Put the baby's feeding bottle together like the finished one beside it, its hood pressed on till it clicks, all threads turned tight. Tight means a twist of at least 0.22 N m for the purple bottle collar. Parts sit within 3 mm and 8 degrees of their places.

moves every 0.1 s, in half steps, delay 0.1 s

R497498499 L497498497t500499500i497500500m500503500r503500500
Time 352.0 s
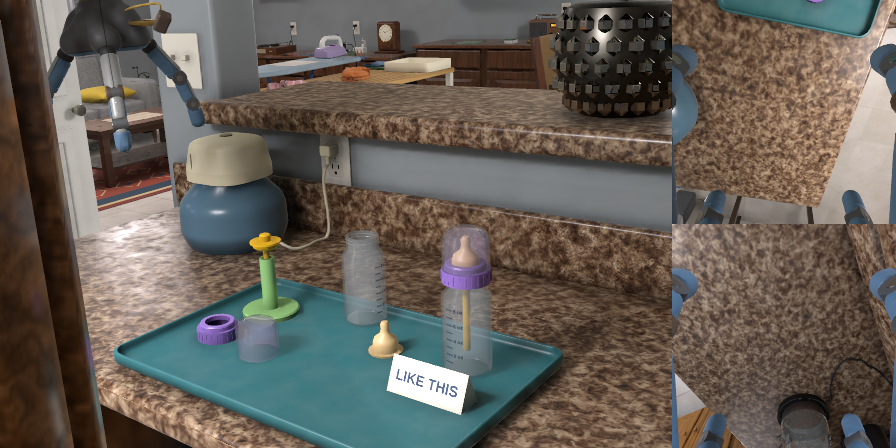C517 R641539430500600500593500462195t500390679i609500679m500609679r391500679e586476341 L418547543503600502526501404195t500610679i610500679m500390679r390500679e353488459

Lt500490502i488500503m500512503r512500503
L497500499t500462508i472500506m500528506r528500506
R495496498 Lt500456508i472500506m500528506r528500506
Lt500459503i474500503m500528503r528500503
Lt500475498i482500500m500528500r528500500
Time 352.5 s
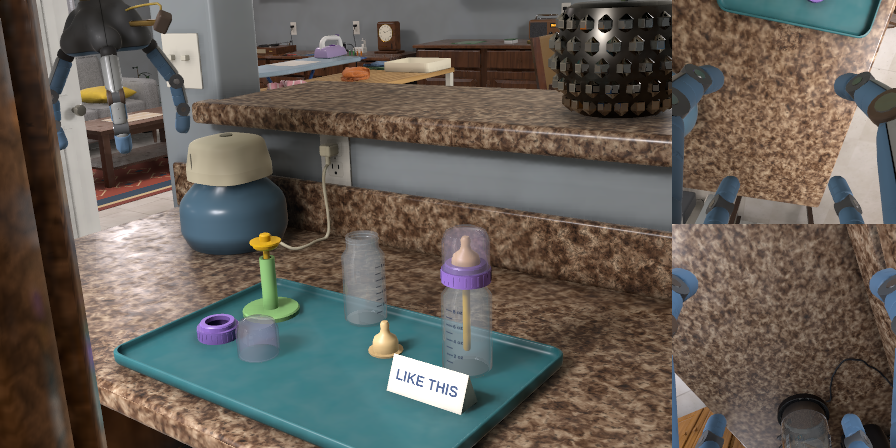C517 R641539430500600500593500462195t500390679i609500679m500609679r391500679e586476341 L419547543503600501526501404132t500570687i582500685m500418685r418500685e353488459

Lt500484497i487500499m500528499r528500499
Lt500487495i490500498m500526497r527500497
Lt500488494i491500497m500519495r527500494
Li492500497m500512495r526500492
Li492500497m500506497r525500491
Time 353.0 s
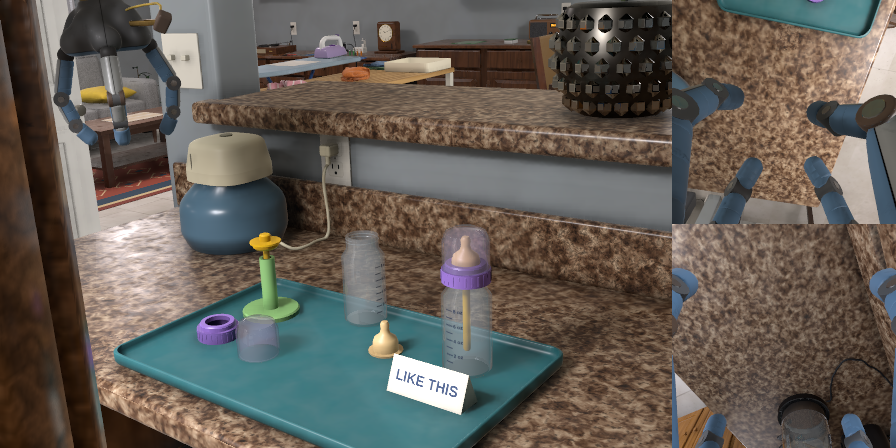C517 R641539430500600500593500462195t500390679i609500679m500609679r391500679e586476341 L418547543503600501526501404066t500541680i562500682m500456681r460500681e353488459

Li494500498r524500489
Li496500498r523500487
Lr522500485
Lr520500484
L497498497r518500483
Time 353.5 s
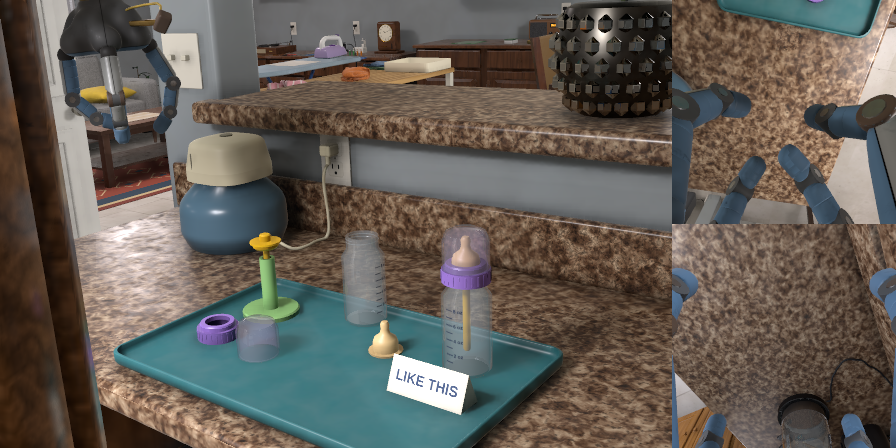C517 R641539430500600500593500462195t500390679i609500679m500609679r391500679e586476341 L418547543503600501526501404060t500539679i554500679m500459679r497500662e353488459

L494498496r517500481
Lr515500480
Lr513500480
Lr511500479
Lr507500482
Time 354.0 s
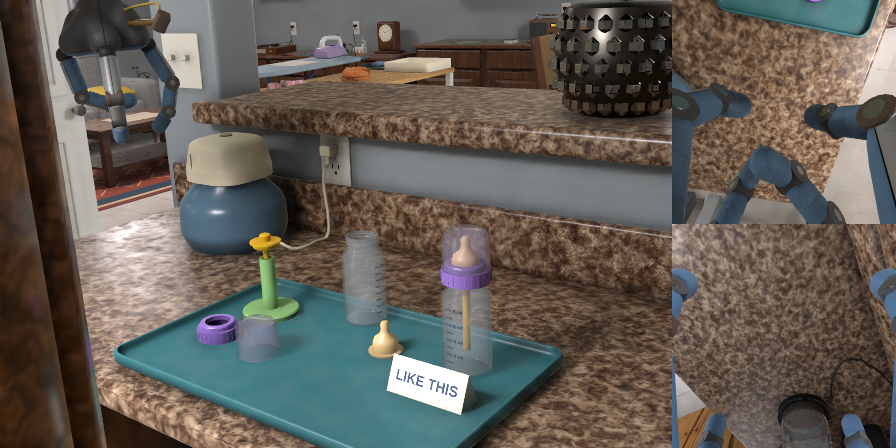C517 R641539430500600500593500462195t500390679i609500679m500609679r391500679e586476341 L418547542503600501526501404060t500539679i554500679m500459679r521500632e352488459

R497500499 Lr503500486
R497508499e503510507 L497510497r501500491e502508506
R497522497e502524506 L497526497r500500495e502524506
R497530497e502532506 L497532499e504532505
R497524499e503526507 L496524500e504524505
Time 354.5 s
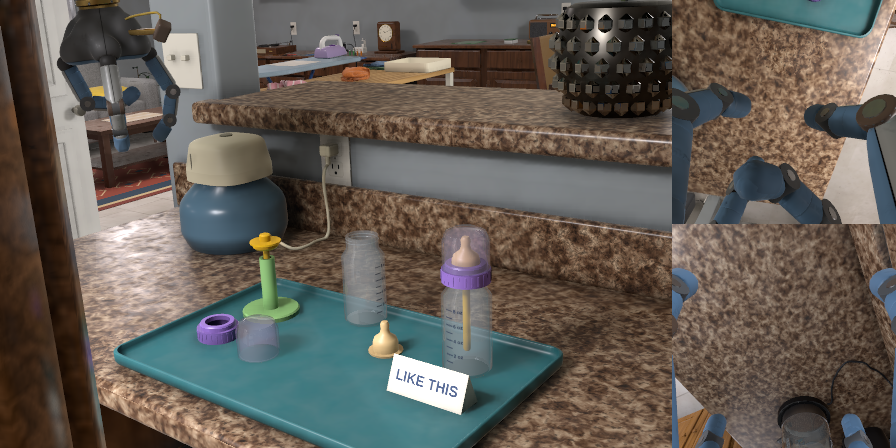C517 R641543430500600500593500462195t500390679i609500679m500609679r391500679e586479341 L418551542503600501526501404060t500539679i554500679m500459679r526500614e352491459

R497510499 L497512499
L497502497
R497498497 L497500497
R495502498 L497504497
R497504499e503506507 L497506499e502504506
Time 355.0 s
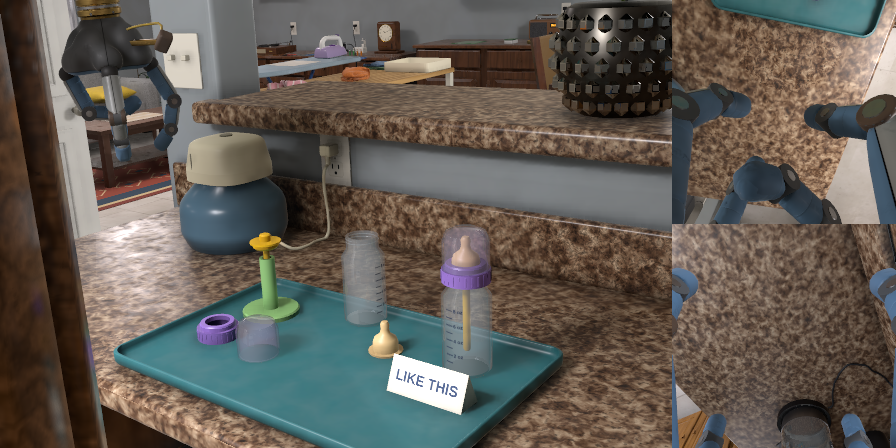C517 R641546430500600500593500462195t500390679i609500679m500609679r391500679e586482341 L418553542503600501526501404060t500539679i554500679m500459679r526500614e352495459

R497506499e503508507 L497506499e502508506
R497506499e502508506 L497506499e502506506
R497504499e502506506 L497506499e502504506
R497506497e502506506 L495508498e502506506
R497506497e502506506 L495508498e504506505
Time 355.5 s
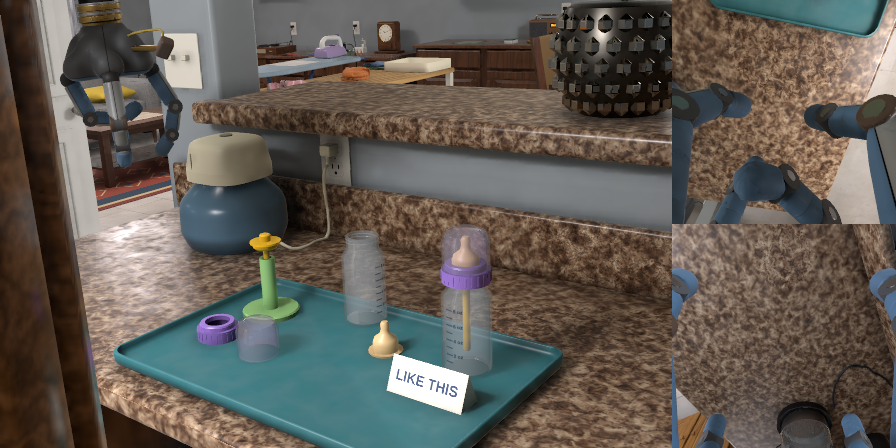C517 R641548430500600500593500462195t500390679i609500679m500609679r391500679e586485341 L418555543503600502526501404060t500539679i554500679m500459679r526500614e352497459

R497506497e501506508 L497508497e504506505
R496506500e501508508 L497508497e504506505
R496506500e503506507 L497508499e502506506
R497504499e503504507 L497506499
R497502499 L497504499
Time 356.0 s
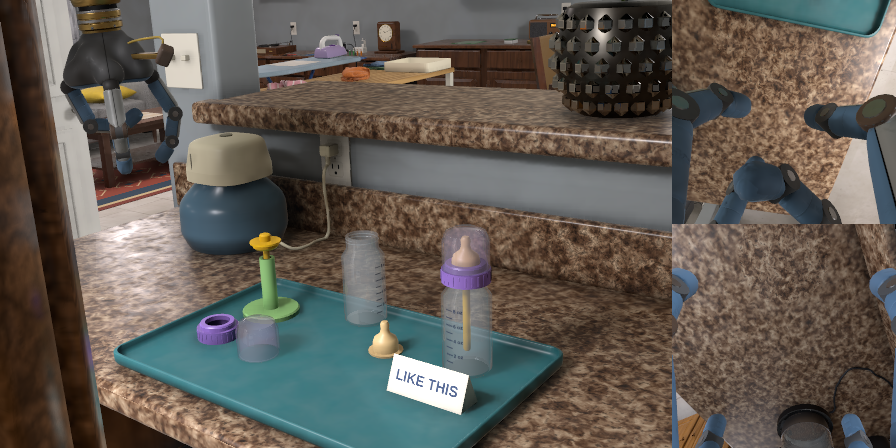C517 R641551430500600500593500462195t500390679i609500679m500609679r391500679e586487341 L418558543503600502526501404060t500539679i554500679m500459679r526500614e352499459

hold
R497500497 L497502497
hold
hold
hold
L508496492502498499500
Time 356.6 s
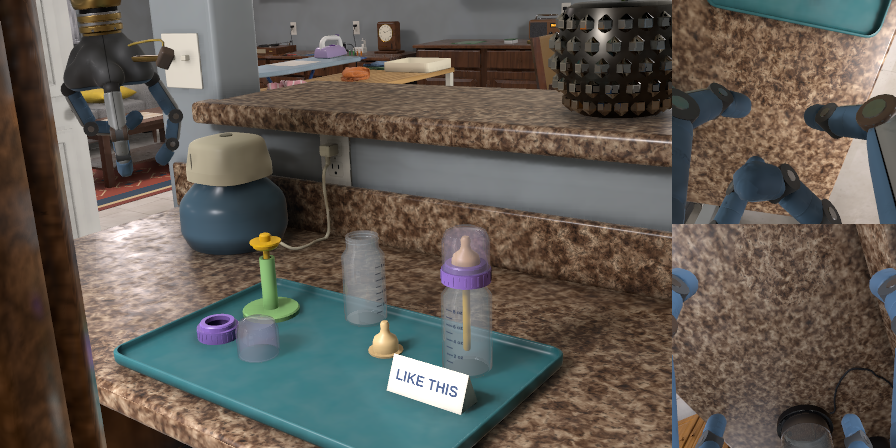C517 R641551430500600500593500462195t500390679i609500679m500609679r391500679e586488341 L418559542503600501526501404060t500539679i554500679m500459679r526500614e352500459

L521492483503496497500
L542488470507494495500
L558484458508492494500
L577480446510490492500e526528478
L588478440511488491500e529530477
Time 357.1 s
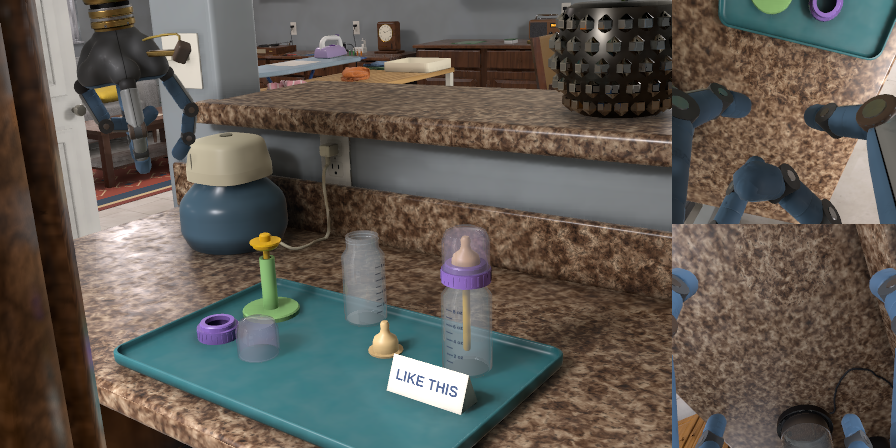C517 R641551430500600500593500462195t500390679i609500679m500609679r391500679e586488341 L427556537506600506531504405060t500539679i554500679m500459679r526500614e355504454

L593476437511486491500e538530476
L593476437511486489500e541528474
L593478437510488487500e542526476
L593478437512488486500e545524477
L593476437512486488500e546520481
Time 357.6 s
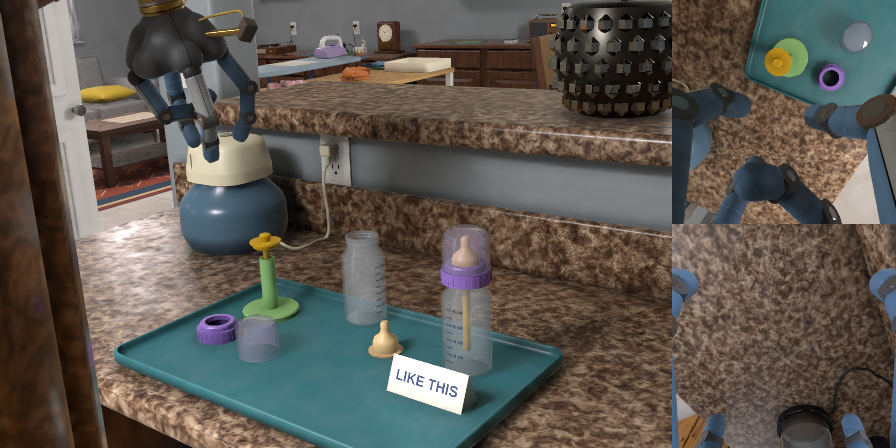C517 R641551430500600500593500462195t500390679i609500679m500609679r391500679e586488341 L450550522513598516542510410060t500539679i554500679m500459679r526500614e365513446

L593476437511488489500e548516484
L592476436510488487500e548514486
L593476437512488486500e547512487
L593476437511488485500e548508491
L589478439509488485500e548504495
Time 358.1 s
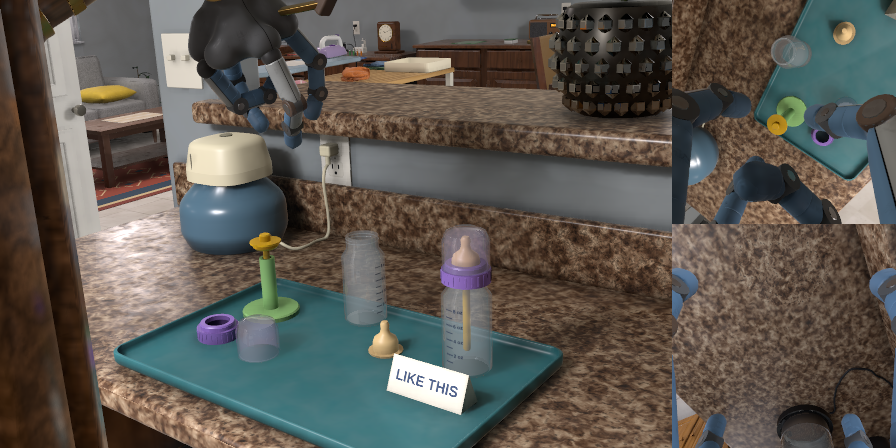C517 R641551430500600500593500462195t500390679i609500679m500609679r391500679e586488341 L480543503522593530555513418060t500539679i554500679m500459679r526500614e377518441

L579480445508490488500e545502499
L565482453509492490500e539500501
L545486468507494491500e528500504
L528492480e519498503
L511496489e510498502
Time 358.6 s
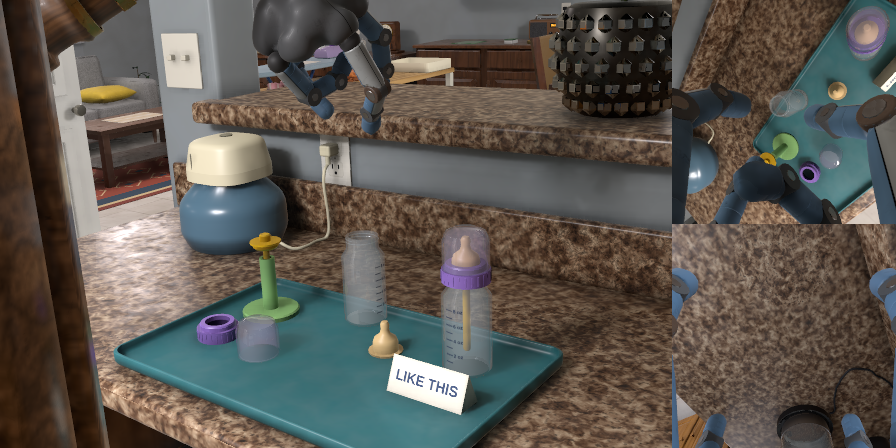C517 R641551430500600500593500462195t500390679i609500679m500609679r391500679e586488341 L501538490528588539564513425060t500539679i554500679m500460679r526500614e388519440

L498498496501500497500e503498503
hold
hold
L490506506501498497500
L482518514503496497500
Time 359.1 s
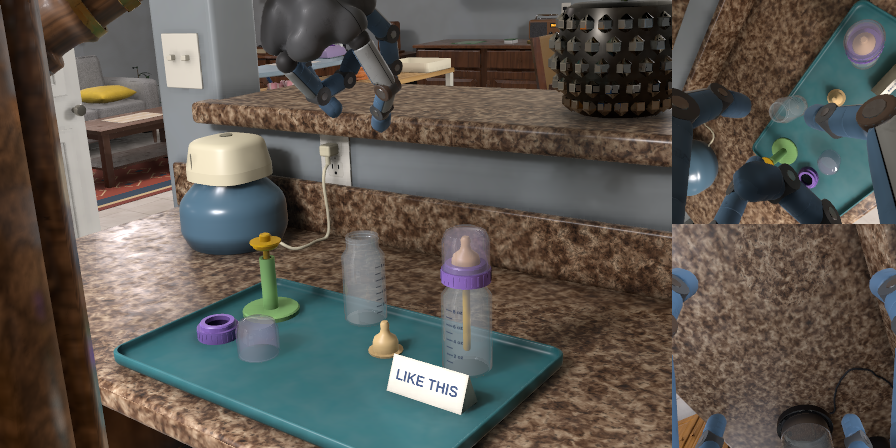C517 R641551430500600500593500462195t500390679i609500679m500609679r391500679e586488341 L502538489529587539565512425060t500539679i554500679m500460679r526500614e389519439

L468532526504494494500
L455544538505490491500
L449552545506488489500e473526431
L449554545508488488500e480524426
L453550543507488491500
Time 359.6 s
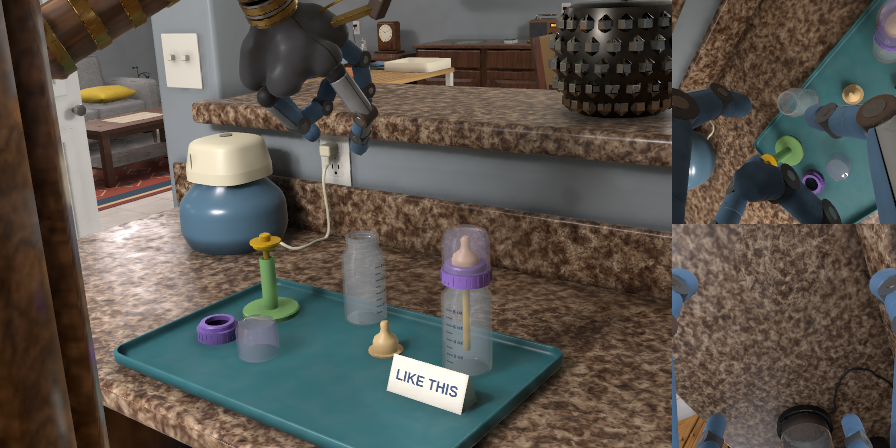C517 R641551430500600500593500462195t500390679i609500679m500609679r391500679e586488341 L494548498531584544571510430060t500539679i554500679m500460679r526500614e383525425

L462540533506490493500
L470532526506494493500
L471528523504494494500
L470528521504492494500
L471528523504494494500e554508426
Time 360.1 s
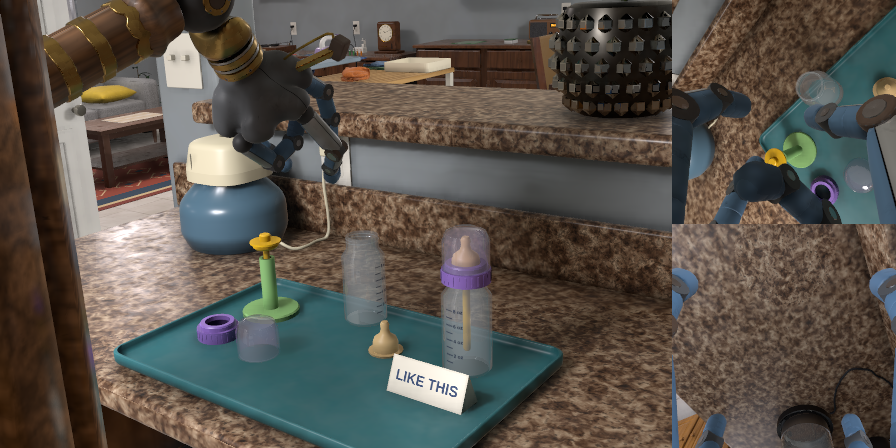C517 R641551430500600500593500462195t500390679i609500679m500609679r391500679e586488341 L485558508534579551577508437060t500539679i554500679m500460679r526500614e384529407

L471528523504494494500e573504420
L471532519504494494500e561498438
L466530527506492493500e542496456
L467532525506492493500e522498476
L462536529505492491500
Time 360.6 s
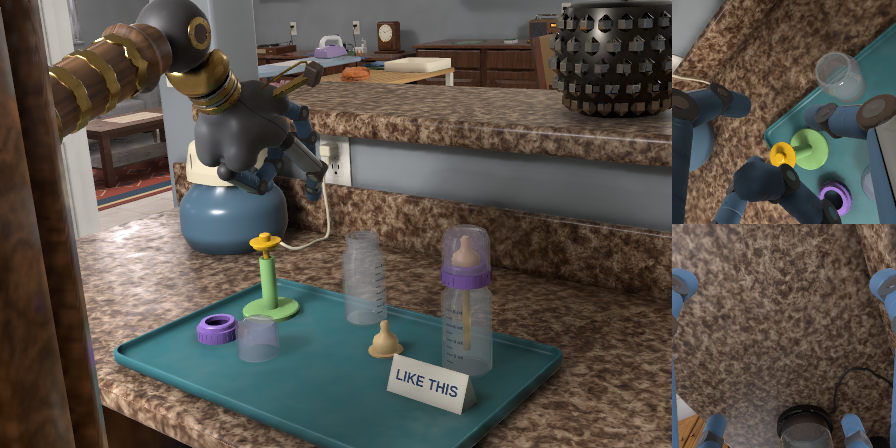C517 R641551430500600500593500462195t500390679i609500679m500609679r391500679e586488341 L479566515536576555580505441060t500539679i554500679m500460679r526500614e399530389

L457546537506490489500
L459542537506490489500
L469530524504494494500
L481514512503496497500
L493504503
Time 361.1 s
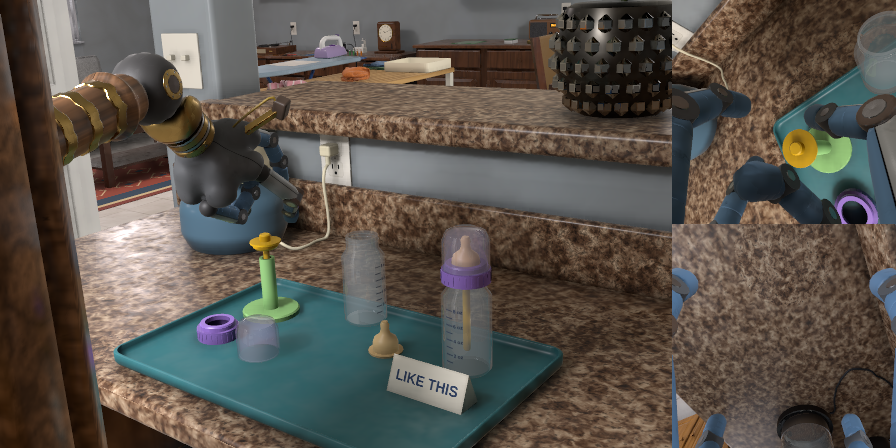C517 R641551430500600500593500462195t500390679i609500679m500609679r391500679e586488341 L470576525537570561585500447060t500539679i554500679m500460679r526500614e400530387

hold
hold
hold
L494508496
L493520494
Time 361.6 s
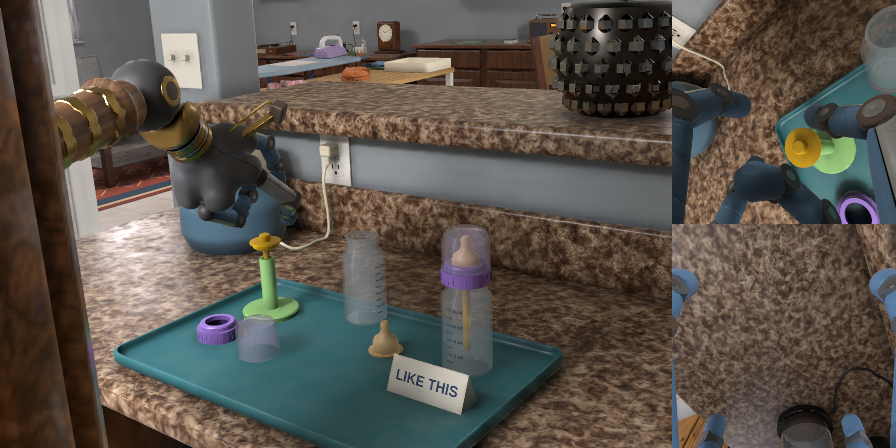C517 R641551430500600500593500462195t500390679i609500679m500609679r391500679e586488341 L469578526537569562586500448060t500539679i554500679m500460679r526500614e401530386

L493534494
L493540494
L496532495
L497520497
hold
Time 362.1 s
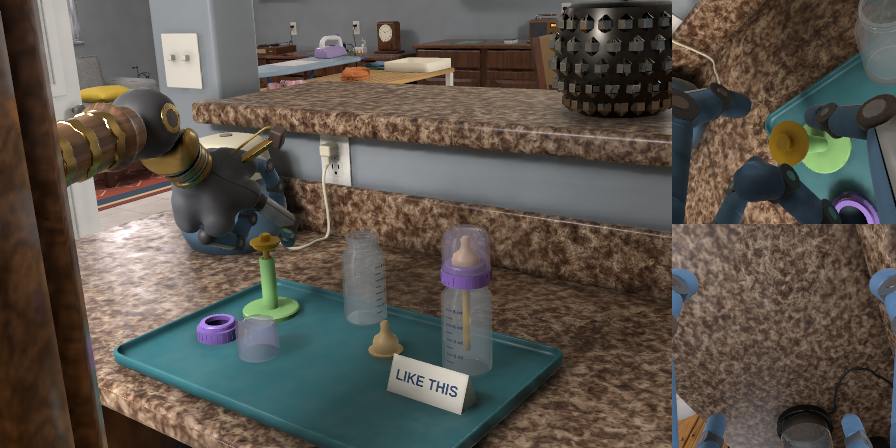C517 R641551430500600500593500462195t500390679i609500679m500609679r391500679e586488341 L468586525537569562586500448060t500539679i554500679m500460679r526500614e401530385

L497500497
hold
hold
Lt500490500m500509500
hold
Lm500509500
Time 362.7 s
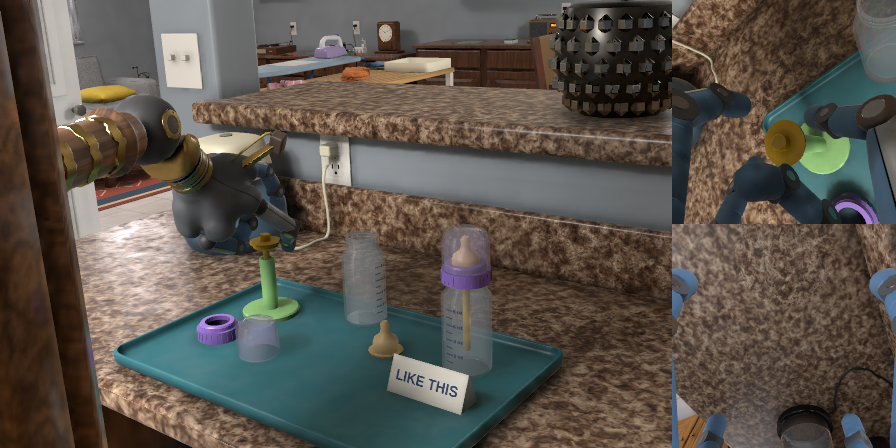C517 R641551430500600500593500462195t500390679i609500679m500609679r391500679e586488341 L468587525537569562586500448060t500539679i554500679m500460679r526500614e401530386

Lt500498500
hold
Lt500499500m500504499
Lm500506498
Lt500497499m500506497
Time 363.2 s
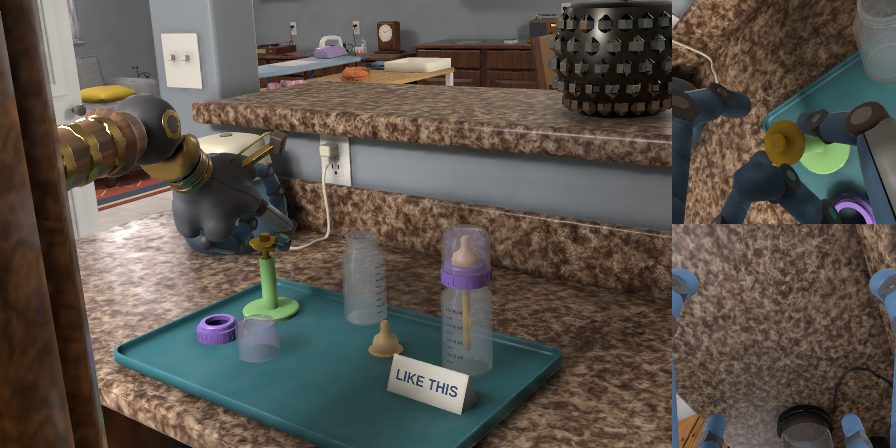C517 R641551430500600500593500462195t500390679i609500679m500609679r391500679e586488341 L468587525537569562586500448042t500531679i554500679m500469680r526500614e401530386

Lt500496498m500506497
Lt500494497m500505497
Lt500493496
hold
hold
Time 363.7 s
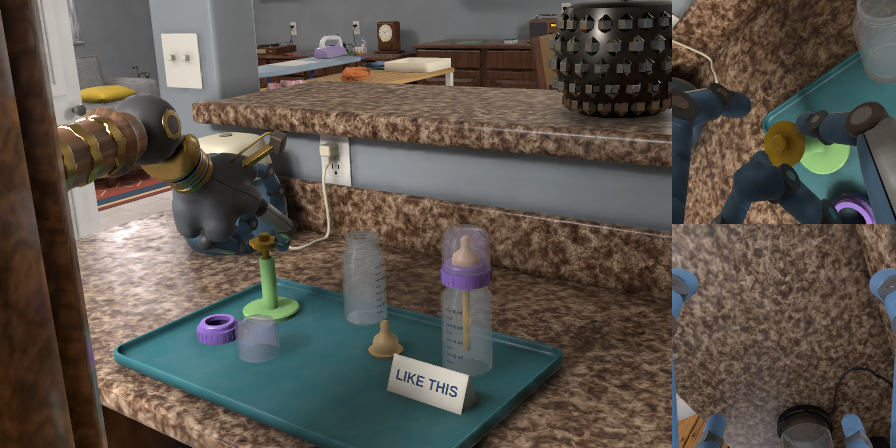C517 R641551430500600500593500462195t500390679i609500679m500609679r391500679e586488341 L468587525537569562586500448040t500529678i554500679m500470679r526500614e401530386

L497488497
L497474497
L497456497
L496436500
L496420500e496500510
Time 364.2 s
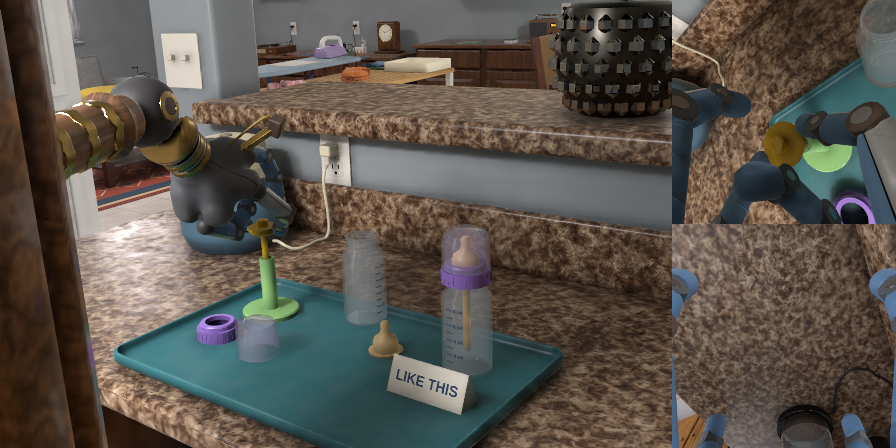C517 R641551430500600500593500462195t500390679i609500679m500609679r391500679e586488341 L468580525537569562586500448040t500528678i554500679m500469679r526500614e402530385

L497412499e492502516
L503410497499502498500e480504526
L510416494500504500500e466504538
L532432489500506500500e451504553
L555452481500506500500
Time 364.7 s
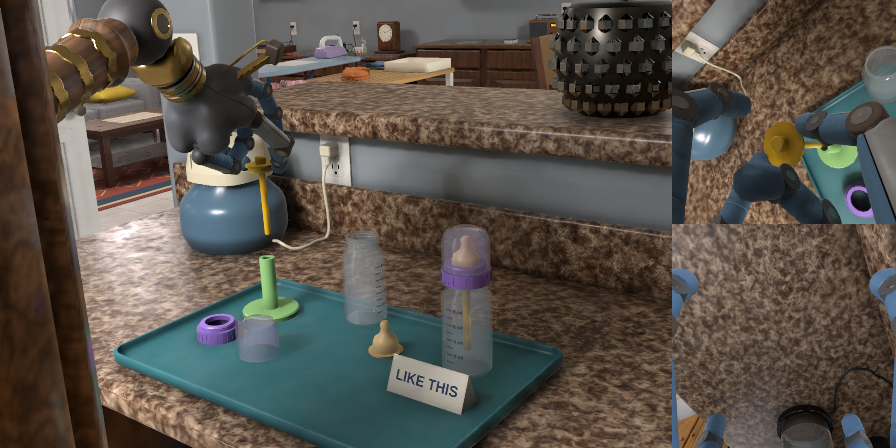C517 R641551430500600500593500462195t500390679i609500679m500609679r391500679e586488341 L470557524538569561585500447040t500528678i554500679m500469679r526500614e399530388

L567478474500508500500
L578494470499510498500
L583500470501510497500
L585502469501510497500
L575504471499508498500e493484572
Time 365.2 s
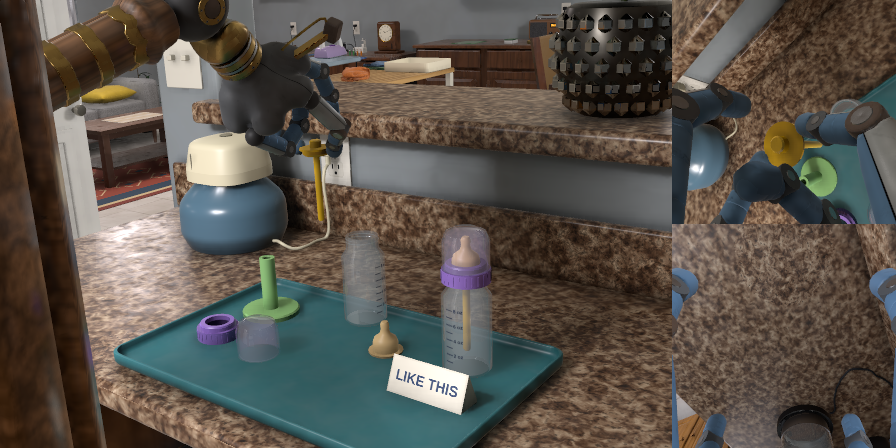C517 R641551430500600500593500462195t500390679i609500679m500609679r391500679e586488341 L489553518542570558581500442040t500528678i554500679m500469679r526500614e383529410

L552502480499506498500e498486557
L528500488
L508498494
hold
hold
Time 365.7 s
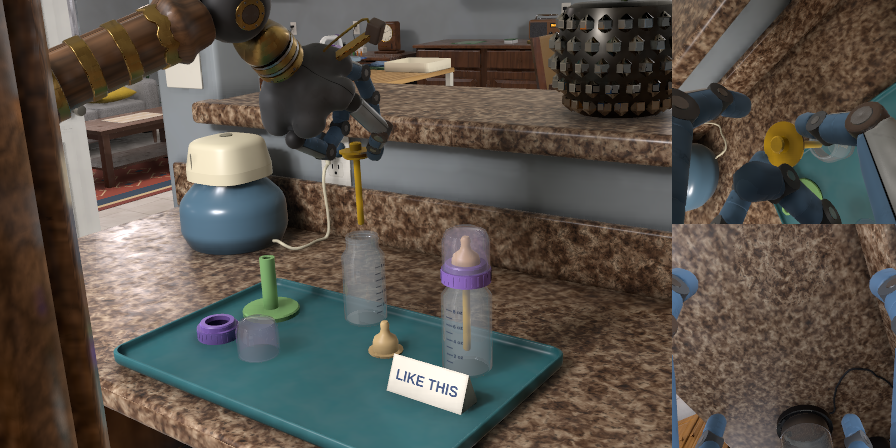C517 R641551430500600500593500462195t500390679i609500679m500609679r391500679e586488341 L502554514544570557579500438040t500528678i554500679m500469679r526500614e383527420

hold
L497510499
L497524499
L497544497
L498560496503500501500e502502488
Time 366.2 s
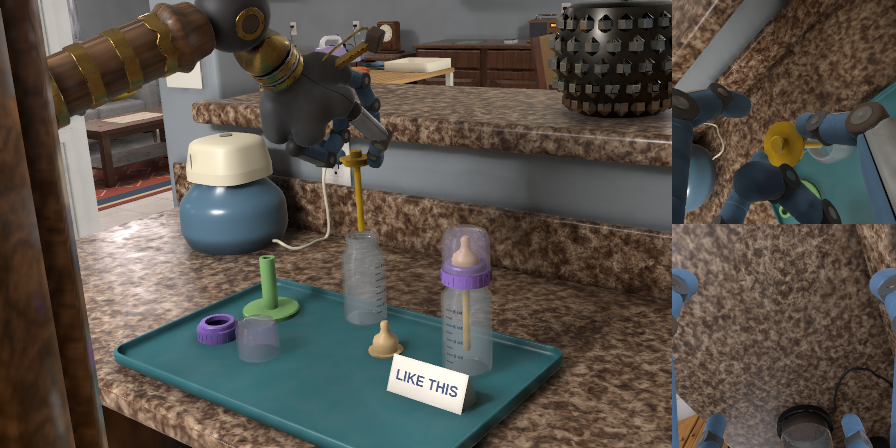C517 R641551430500600500593500462195t500390679i609500679m500609679r391500679e586488341 L502558514545569556579499438040t500528678i554500679m500469679r526500614e383527419

L498570496e503502492
L496574500e504502494
L497568497e506500498
L497554497e503498503
L497538497
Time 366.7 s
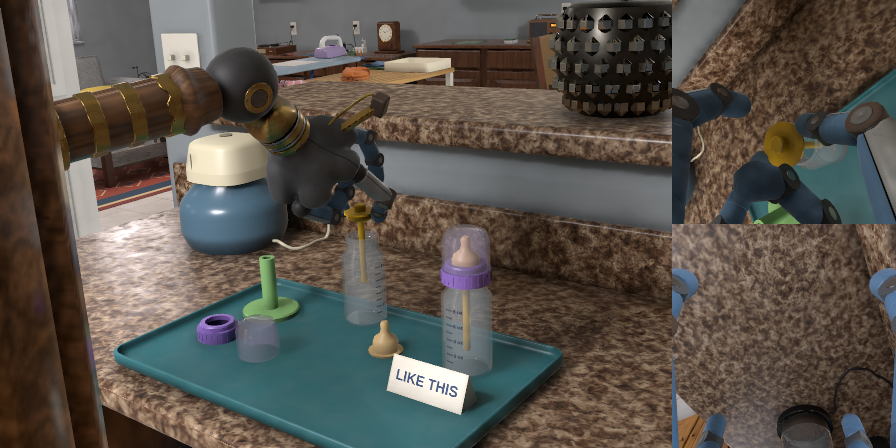C517 R641551430500600500593500462195t500390679i609500679m500609679r391500679e586488341 L502577514544569557579501438040t500528678i554500679m500469679r526500614e385528414

L497526497
L497512497
L497506497
hold
hold
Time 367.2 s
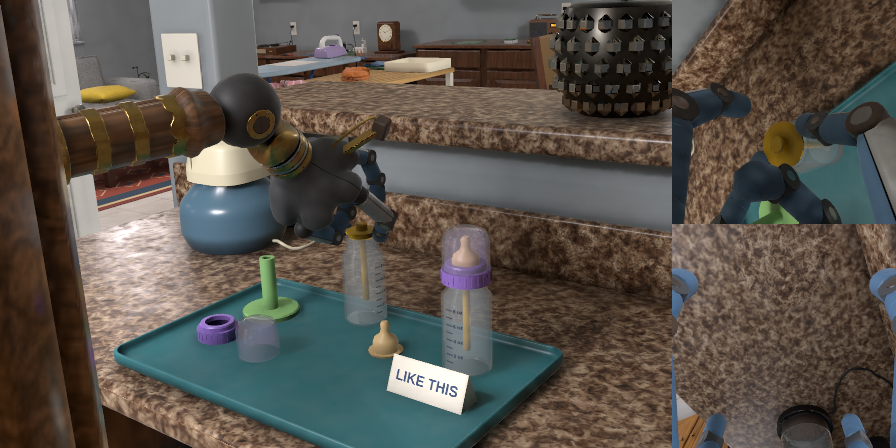C517 R641551430500600500593500462195t500390679i609500679m500609679r391500679e586488341 L503582514544569557579501438039t500528677i554500679m500469679r526500614e385528414

Lt500509500m500493500
Lt500513499m500492499
Lt500511498
Lt500505500m500496500
Lt500499502m500500501
Lt500497503
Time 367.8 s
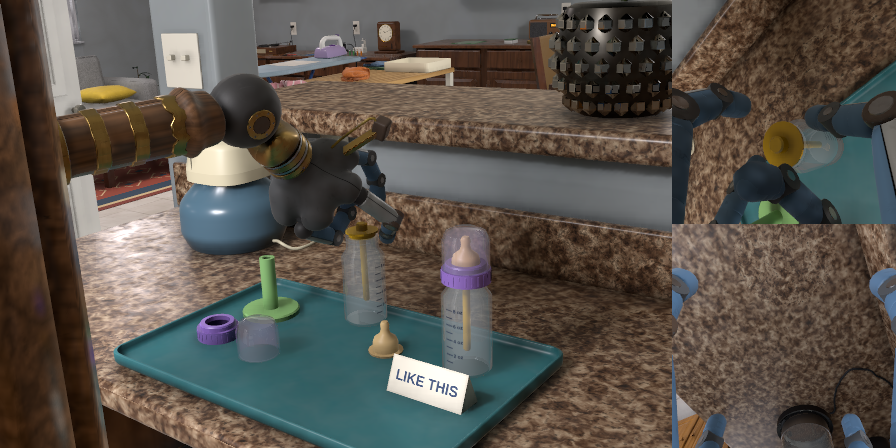C517 R641551430500600500593500462195t500390679i609500679m500609679r391500679e586488341 L503582514544569557579501438058t500540676i554500679m500462678r526500614e385528414

L495498498
hold
hold
hold
L497490497
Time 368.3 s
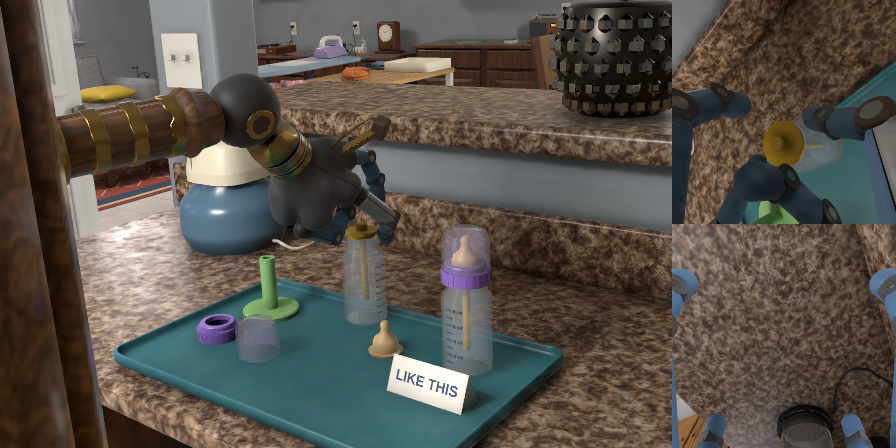C517 R641551430500600500593500462195t500390679i609500679m500609679r391500679e586488341 L502582514544569557579501438055t500537679i554500679m500462679r526500614e385528414

L497482493501502502500
L495478478501508502500
L495474463498512501500
L497478456498512501500e517510447
L498484453499514503500e541510422
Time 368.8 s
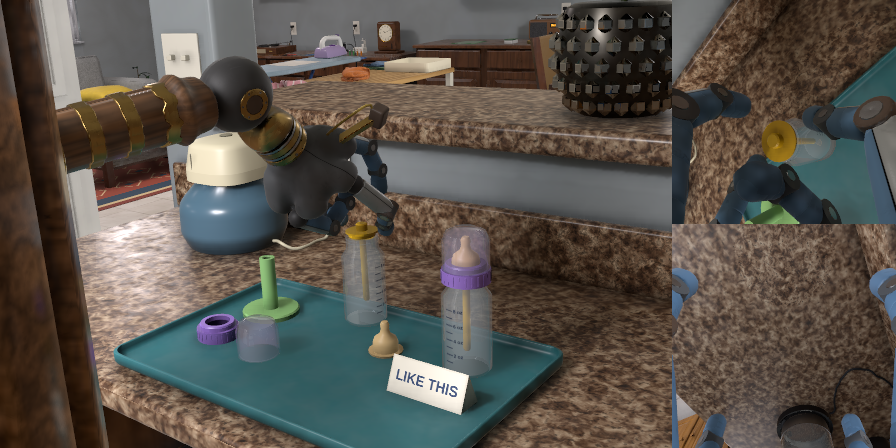C517 R641551430500600500593500462195t500390679i609500679m500609679r391500679e586488341 L503578509547570554575501434055t500537679i554500679m500462679r526500614e386529408

L500486452499514503500e559504408
L498492449498516501500e553498415
L496512439498526501500e537496428
L494532440499532503500e518496449
L495554457500534500500e497500488
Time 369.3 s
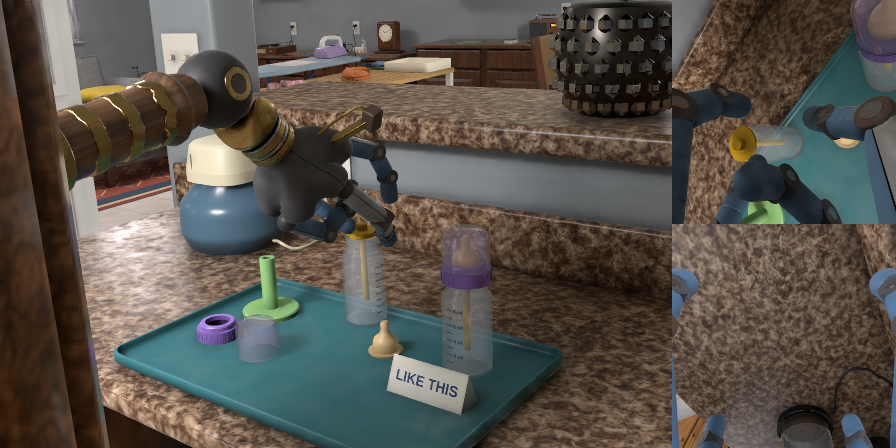C517 R641551430500600500593500462195t500390679i609500679m500609679r391500679e586488341 L503576495554571544563501422055t500537679i554500679m500463679r526500614e399530382

L494572476499534498500e481504523
L494578492499530498500e474506546
L494568500501524497500e471504551
L496548500501516497500
L496528500499510498500
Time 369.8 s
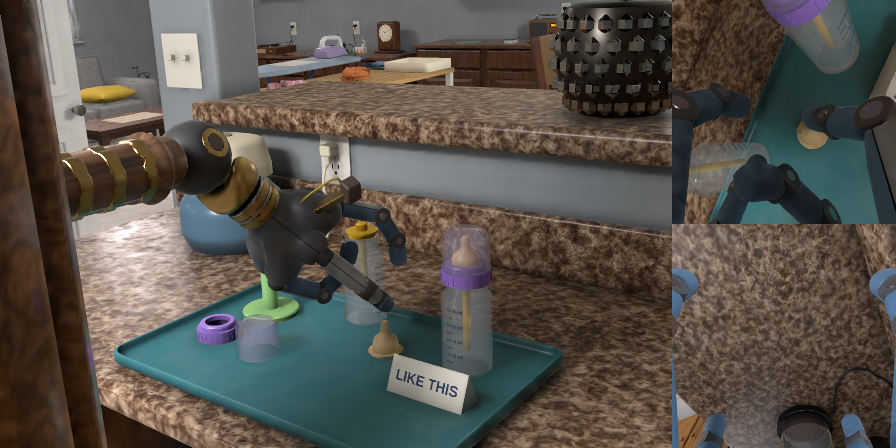C517 R641551431500600500593500462195t500390679i609500679m500609679r391500679e586488341 L503596489566570527537501407055t500537679i554500679m500463679r526500614e396530385

L497512497
hold
hold
hold
L503508501
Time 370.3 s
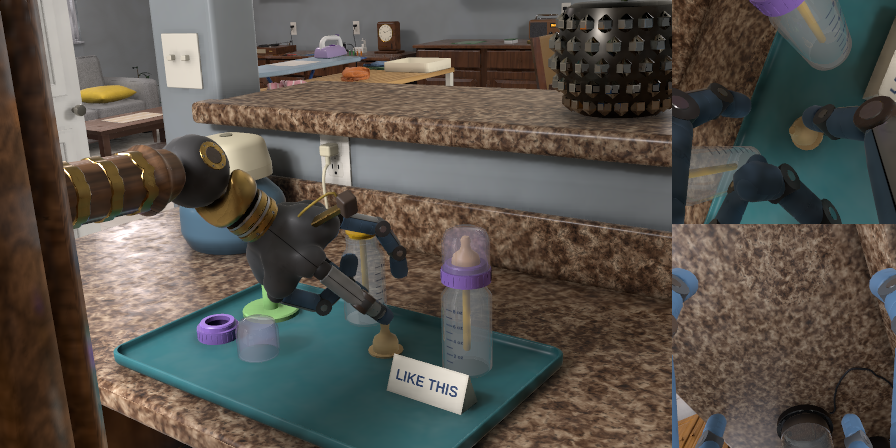C517 R641551430500600500593500462195t500390679i609500679m500609679r391500679e586488341 L503598488567570524534500406055t500537679i554500679m500463679r526500614e395530388

L509518501
L511528500
L512536497
L506536498
L501532497
